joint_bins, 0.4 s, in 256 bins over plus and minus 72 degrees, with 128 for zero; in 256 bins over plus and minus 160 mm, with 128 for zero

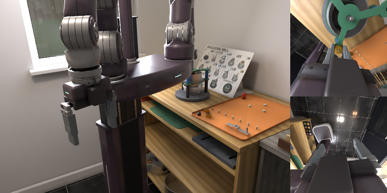R joints 43 -2 33 113 0 36 -43, 272 -389 300, 0 0 -100, 0 -100 0, 94. L joints 120 18 38 103 2 20 -7, -107 478 192, 0 2 -100, 91 42 1, 27. Torso joints 873. Base. Camera 727 -634 572, -69 63 -36, 69 73 -5

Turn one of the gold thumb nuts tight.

128 128 128 128 128 128 128 255 128 127 129 128 128 127 48 0 128 128 128 128
